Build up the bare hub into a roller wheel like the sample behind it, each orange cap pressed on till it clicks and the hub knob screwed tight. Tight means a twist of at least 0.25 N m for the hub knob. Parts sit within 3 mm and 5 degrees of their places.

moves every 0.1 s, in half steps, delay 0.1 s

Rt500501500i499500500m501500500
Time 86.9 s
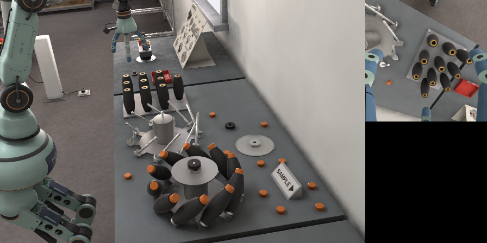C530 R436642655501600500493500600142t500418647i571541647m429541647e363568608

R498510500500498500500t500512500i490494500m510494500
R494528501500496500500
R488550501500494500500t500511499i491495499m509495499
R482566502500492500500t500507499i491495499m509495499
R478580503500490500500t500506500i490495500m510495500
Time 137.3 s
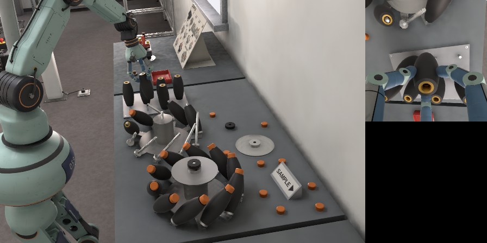C530 R447672656522597493416522549036t500474646i523514646m477513646e398563598

R480482463490470484500
R480488461490470484500
R478490462488470484500
R478494464488470484500
R478496462488470484500
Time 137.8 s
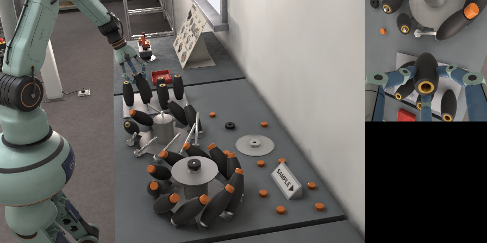C530 R442668646539592493411540520036t500474646i523513646m477513646e390554592

R478498462488470484500
R478498462490470482500
R478500464490470482500
R478502462488470484500
R478504462488472484500
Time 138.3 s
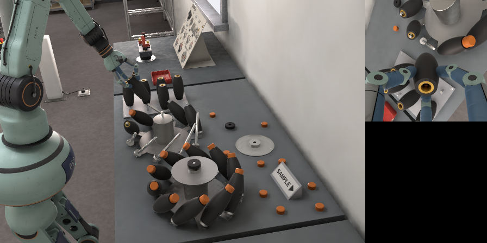C530 R437667635556583498417555490036t500474646i523513646m477513646e384548586

R478504464490472484500
R478506466490470484500
R480506465488470484500
R483508467491474486500
R491510477494482489500
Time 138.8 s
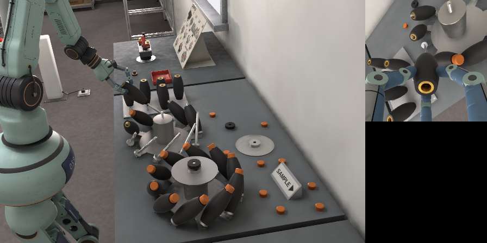C530 R432669627566575506431564465036t500474646i523513646m477513646e380546583

R499510488496488493500
R501506496497494496500
hold
hold
R505504505501500496500
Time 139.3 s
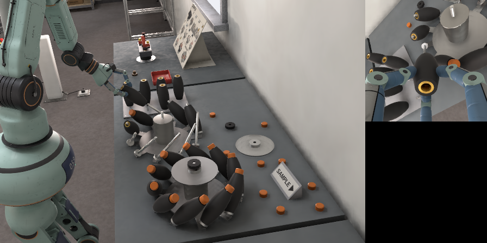C530 R431671624569571511439566456036t500474646i523513646m477513646e380546584

R510508508501500494500
R514512507
R515514503
R523520503
R531530504
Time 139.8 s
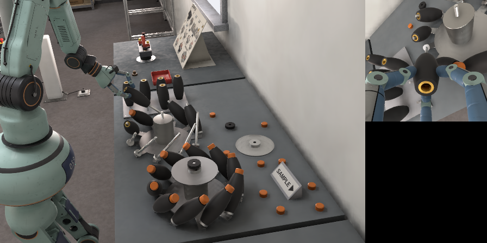C530 R435674625571569511441568456036t500474646i523513646m477513646e383549588

R544546507
R559560510
R568566510
R565564509
R550550506
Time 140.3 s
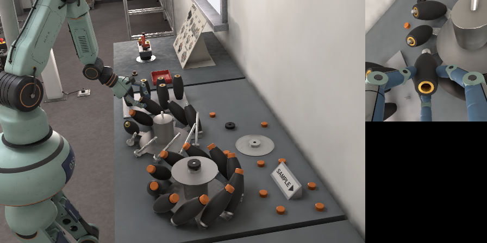C530 R450689628571570510441567456036t500474646i523513646m477513646e395561597

R534534505
R517516503
hold
hold
hold
hold
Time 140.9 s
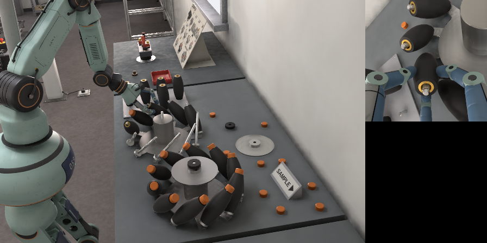C530 R456696628571569511441568456036t500474646i523513646m477513646e403568601

Rt500507497i490495496m510495496
R498498500t500501500i499500500m501500500
Rt500498500i502501500m498501500
R496496499t500496500i503502500m497502500
R483484497t500491500i507503500m493504500
R473472498501504504500i507503500m493504500
R468464503502512512500i505502500
R468464511504518520500t500498500
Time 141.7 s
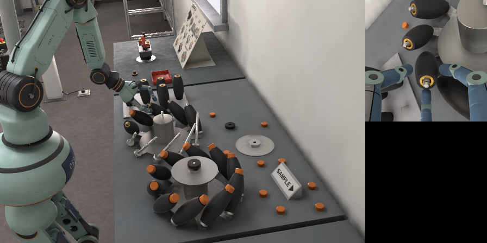C530 R453692628571570510440567457052t500466646i530517646m471517646e400565599

R470464525505522523500
R475466538507524525500
R479468547507524525500
R483470553505524525500
R487474556506524527500
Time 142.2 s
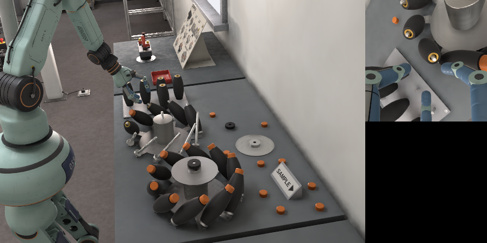C530 R445683635556583502420554475057t500464646i532518646m468519646e392556594

R492478559506524527500
R495482562508522527500
R498484568508524527500
R502486569505524525500
R503490571505522525500
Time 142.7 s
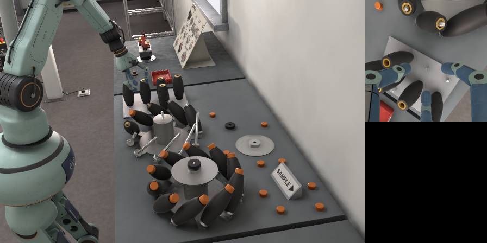C530 R442677652533594497406533498057t500464646i532518646m468519646e393559597

R505492574508524527500
R508496578508524527500
R512504577507522525500
R513512571506520521500
R510520549505514515500
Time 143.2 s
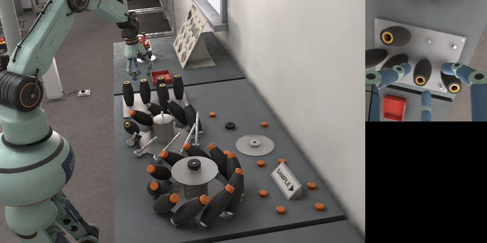C530 R443675673509600498402509520057t500464646i532518646m468519646e400573607

R506524527504510509500
R502516510
hold
hold
R502530498502500502500t500505500i495498500m505497500
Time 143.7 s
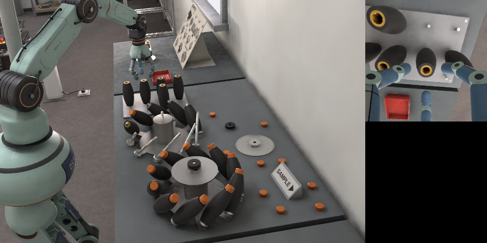C530 R444679680500600500404501528057t500464646i532518646m468519646e404582612

R501558496502498502500t500511500i490495500m510494500
R501554496t500505500i496498500m504497500
R500536498t500506499i492495498m508495498
R498518498t500503500i497498500m504498500
Rt500507498i492495497m508495497
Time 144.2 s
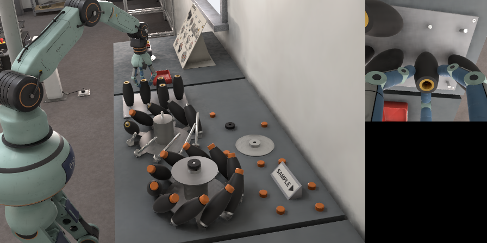C530 R444690680500600501404500527041t500472646i525515646m475514646e406586613

R500502500t500515495i482490492m518490492
Rt500522490i473485485m527485485
Rt500520491i475486487m525486487
R500498500t500518492i477487488m523487488
R500480500t500516493i478488489m522488489
R501458496500502502500i479488489m521489489
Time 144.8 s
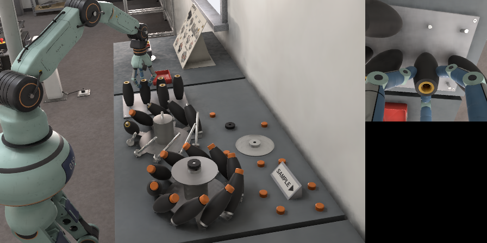C530 R444690679500600501404500527036t500475646i523513645m477513646e406586613

R501442477503508505500t500515493i480489490m521489490
R505436456506516509500m520489490
R510440432509520512500
R510446414509520514500t500515494
R511454406507520515500
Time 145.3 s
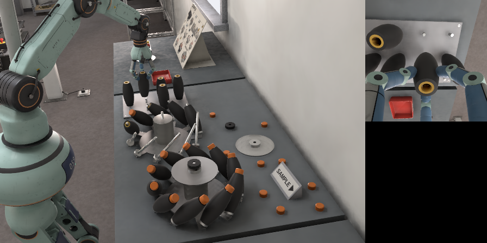C530 R445676671494600506407492537036t500474646i523513645m477513646e406573604

R510460404507522515500
R510468402508522517500
R511470398510522516500
R511476396510522516500
R509480398507522515500
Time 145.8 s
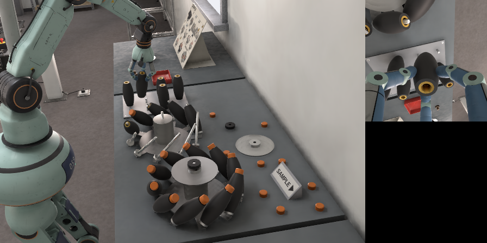C530 R448666644482597517419476553036t500474646i523513645m477513646e407558583

R509484398507522515500
R509486398510522516500
R509490396510522516500
R509494396508522517500m521490490
R507498396508522517500
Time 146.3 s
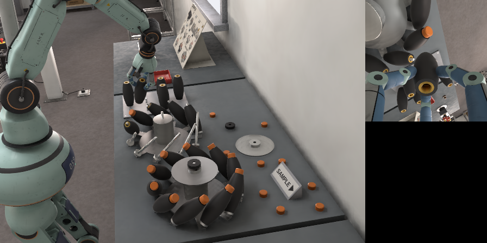C530 R450662616474592531436460566036t500474646i523513645m477513646e407550565

R509500396509522514500
R508502394510522516500
R506504394508522517500
R507508396508522517500
R505510397510522516500
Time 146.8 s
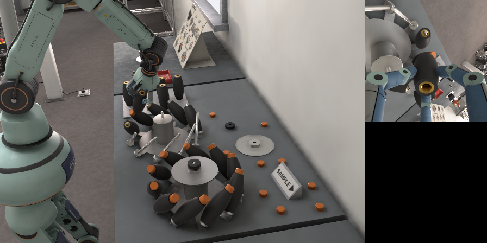C530 R452662587469584545459445573036t500474646i523513645m477513646e410550550

R505514397510524516500
R505518399510524516500
R505520405509520514500
R503522416507518513500
R499522447504514509500
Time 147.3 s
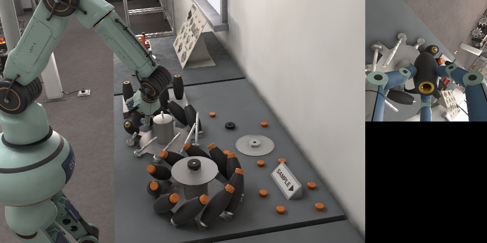C530 R453666559469574560484434573036t500474646i523513645m477513646e417555534

R495520475502508508500
R497510495
R500504500500500500500
hold
hold
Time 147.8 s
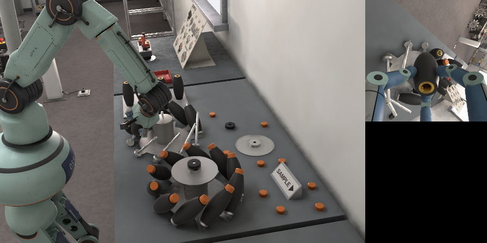C530 R453670552469571564493432573036t500474646i523513645m477513646e420559528

R498506500502500502500
R495514503503500504500
R495516505
R494514511
R488522521502500500500
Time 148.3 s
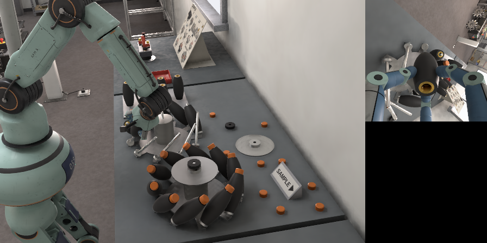C530 R452673552468570564494431572036t500474646i523513645m477513646e422561528

R484534530
R478548543
R473560555
R469566558
R471562555
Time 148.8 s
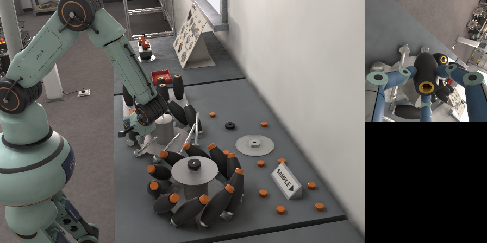C530 R447684563468569565494430571036t500474646i523513645m477513646e427565531

R477550544
R484534530
R491516514
Rm522491490
R498498498
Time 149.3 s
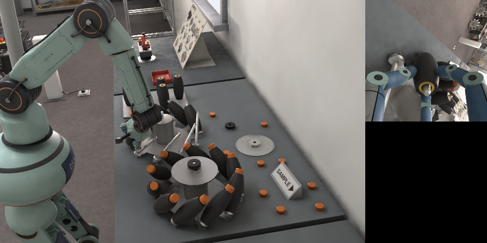C530 R442696573468569565494430571036t500475646i523513645m477513646e433572537

hold
Rt500511496i485492494m517493493
Rt500504499i495497498m506497498
R500498498t500499500i501500500m499500500
R499498496t500497500i503501500m498502500
R501494494t500495500i504502500m496503500
R507482484t500491500i507504500m494504500
R515468474498500500500m494504500
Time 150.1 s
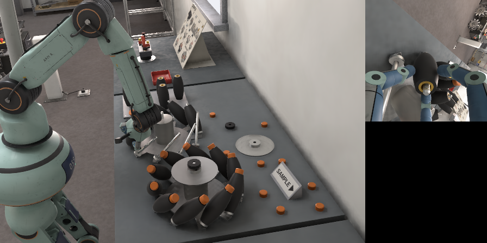C530 R442696573468569565494430571043t500471646i525514646m474515646e433571536

R521450475497500505500m496502500
R524440487493500508500i502501500
R524438517484500514500
R519444553479502519500i501500501
R513454579474504520500
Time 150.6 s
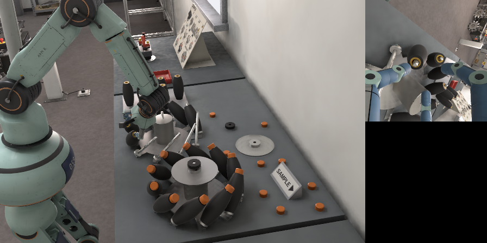C530 R448681571463572559499437577056t500464646i531518646m468518646e426563537

R503466593472506520500
R497474601469506519500
R493480602468506515500
R488484607465508509500
R482490606467510507500
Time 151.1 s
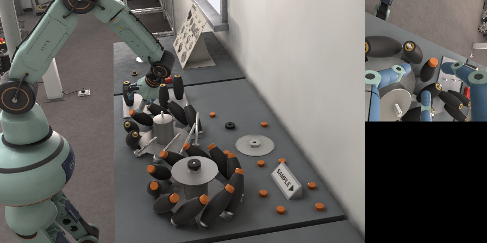C530 R447673597454580539512463592057t500464646i532518647m468518646e421559556

R475494605466512503500
R472496602467514499500
R471498604468516494500
R469502603469516490500
R467504605471518488500
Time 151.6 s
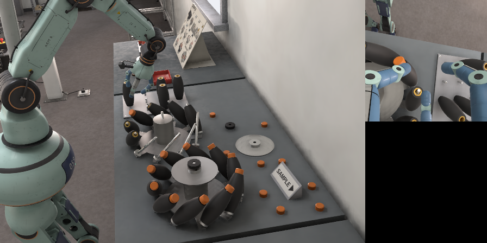C530 R440672626458589517524493597057t500464646i532518647m468518646e414559575

R465506604474518485500
R464506602477520480500
R464508600481520477500
R464510600486522474500
R464514600490522471500
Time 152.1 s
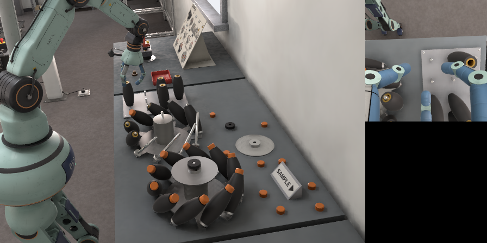C530 R431674654476597501542509590057t500464646i532518647m468518646e405563593

R469514594494522473500
R473516585499520474500
R482518561500514480500
R491520535501508487500
R497512515
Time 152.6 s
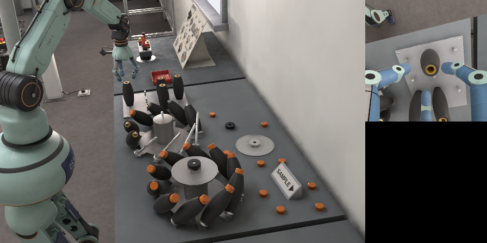C530 R424678675498600499558502582057t500464646i532518647m468518646e395570608

hold
R502500498
hold
hold
hold
R500532502500502498500t500511501i490495500m510495501
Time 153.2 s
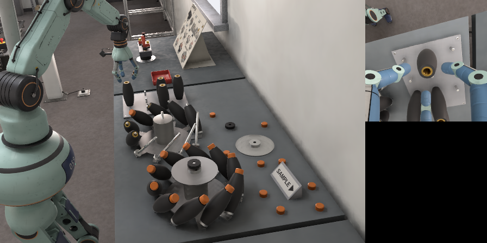C530 R424679676500600500558500581057t500464646i532518647m468518646e395571609

R501562506
R501556506t500502500i498499499m501499500
R502538502t500507497i489494496m510494496
R500518498t500514495i481489492m518489492
Rt500521492i475486488m525486488
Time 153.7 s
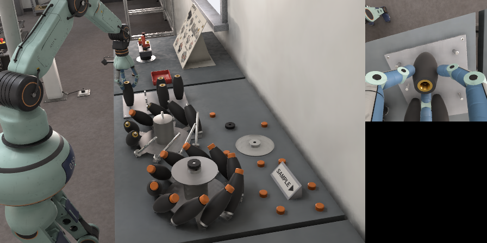C530 R424689677500600500559500581042t500471647i525514646m475514647e396577613

R500502500t500524490i472484485m528484485
Rt500522491i474484486m526485486
Rt500520491i476485487m524486487
R500498500t500519493i478486489m522487489
R500480500t500518493i479486490m521488490
R502458498t500515495i483488492m517490492
R510442479501504506500t500515494i482488491m518490492
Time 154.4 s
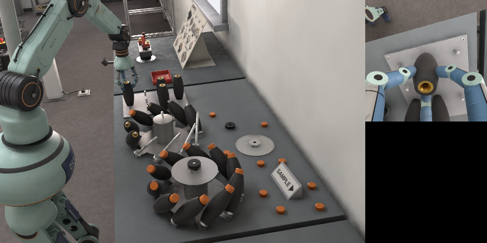C530 R424689677500600500559500581036t500473646i522513646m478513646e396576612

R520436459501510512500t500512496i486490494m513492495
R532440438501512514500i485490493m514492494
R539450424501512514500t500513495m514491494
R541462416501512516500t500512495m513492494
R545466411501514516500t500511496i486491494m512492495
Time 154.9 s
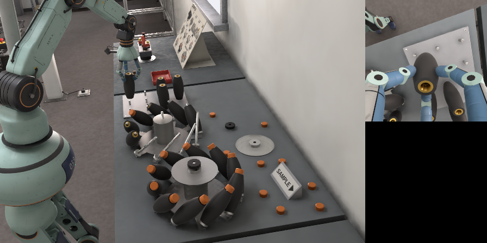C530 R430674664491600502565505576037t500473647i523513646m478513646e399565600

R545472411501514516500i487491494
R544476409501514516500
R546480407499514516500m511493495
R544484409499512515500
R544488409501512516500
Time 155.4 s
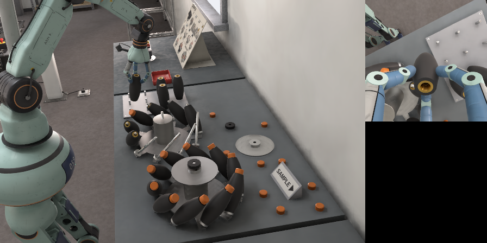C530 R441667642478597506573512568037t500473647i523513646m477513646e406558584

R546488407501514516500
R546490407501514516500i488491494
R544494407501514516500t500510496
R544496409499514516500
R546496409499512516500
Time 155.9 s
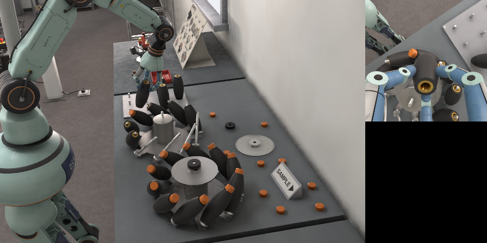C530 R455664614463592512578524557037t500473647i523513646m477513646e415558571

R545498405501514516500
R544502407501514516500t500512496i486491494m512492495
R545504405501514516500
R543506405501514516500i486490493
R542506409501514516500
